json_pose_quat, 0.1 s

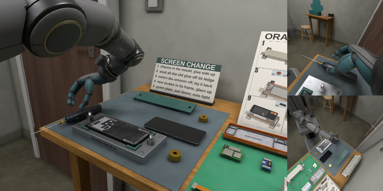R 399 297 54, -54 -19 -82, -32 95 0, 36, tips 13 15 105, 20 64 106, 5 64 105. Base. Camera 254 -271 286, 52 78 -34, 83 -55 2
{"arm": {"position": [0.399, 0.297, 0.054], "rotation": [0.295, 0.156, -0.941, 0.050], "gripper": 0.036, "thumb": [0.013, 0.015, 0.105], "index": [0.020, 0.064, 0.106], "middle": [0.005, 0.064, 0.105]}, "base": [0.000, 0.000, 0.000]}

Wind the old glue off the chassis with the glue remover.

{"arm": {"position": [0.394, 0.297, 0.026], "rotation": [0.294, 0.159, -0.941, 0.051], "gripper": 0.037}}
